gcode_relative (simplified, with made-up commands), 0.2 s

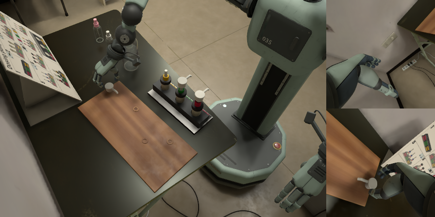R 546 -388 59, -2 0 -100, 96 -26 -2, 43, tips 12 12 105, 20 68 105, 6 67 105, -8 33 55. L 486 281 216, 0 0 -100, -100 0 0, 81, tips 13 10 103, 18 -89 104, 3 -89 105, -11 -90 102. Base. Camera 845 209 827, -39 -40 -83, -73 69 1

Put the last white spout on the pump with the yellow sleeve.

T1 G91 G1 X1.0 Y-1.9 Z-16.7 A-0.1 B-1.0 C0.0 S43.0
T2 G91 G1 X0.0 Y0.3 Z-0.1
